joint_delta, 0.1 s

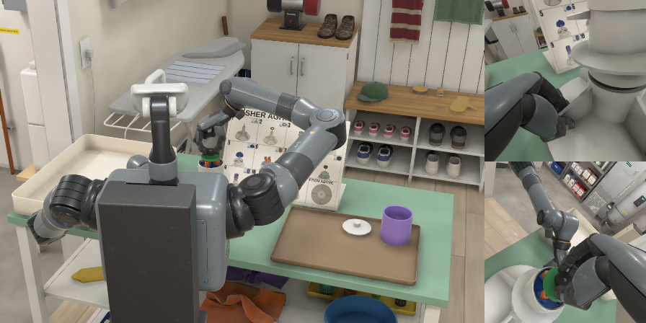R joints 96 60 -78 96 128 -62 -39, 570 -41 256, 0 -1 -100, 2 100 -1, 20, tips 16 28 123, 25 65 125, 6 65 124, -13 40 61. L joints 31 38 -39 102 53 -54 37, 598 39 38, -16 -44 -88, -94 34 0, 0, tips 17 -39 123, 24 -54 124, 6 -54 124, -13 -54 120. Torso joints 611. Base. Camera -1220 -272 1161, 88 7 -46, 8 -100 1

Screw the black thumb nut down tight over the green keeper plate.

R590561377630370658819486t503519495i499487497m500492498r500500497 L501499499498500499500500t507462478i498525486m500513493r500505498
